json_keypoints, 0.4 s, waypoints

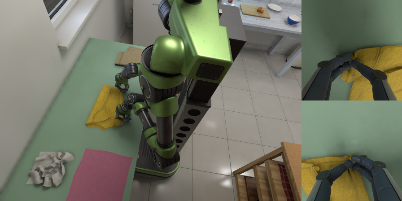R 329 -153 158, 0 0 -100, -100 6 0, 0, tips 0 -6 142, 12 8 145, -12 7 144. L 259 85 158, 0 0 -100, 96 28 0, 0, tips 0 5 142, 12 -8 145, -12 -8 145. Base. Camera 92 625 1190, 1 -58 -82, -98 -16 9
{"right": {"points": [329.1, -152.2, 278.0, 339.1, -153.1, 158.0, 319.2, -152.0, 158.0], "thumb": [0.0, -5.7, 142.0], "index": [11.5, 7.5, 144.7], "middle": [-11.5, 6.7, 144.4]}, "left": {"points": [258.6, 84.9, 278.1, 268.5, 87.6, 158.2, 249.2, 82.1, 158.1], "thumb": [0.0, 5.1, 141.9], "index": [11.5, -7.6, 144.6], "middle": [-11.5, -8.2, 144.6]}, "base": [0.0, 0.0, 0.000]}

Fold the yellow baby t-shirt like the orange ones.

{"right": {"points": [331.3, -152.0, 283.8, 341.1, -152.6, 163.8, 320.7, -151.4, 163.8], "thumb": [0.0, 3.3, 138.3], "index": [11.5, -1.8, 141.2], "middle": [-11.5, -1.6, 141.7]}, "left": {"points": [263.8, 85.9, 292.7, 272.9, 87.8, 172.6, 253.7, 82.3, 172.8], "thumb": [0.0, -2.9, 137.9], "index": [11.5, 0.1, 141.4], "middle": [-11.5, -0.9, 141.7]}}
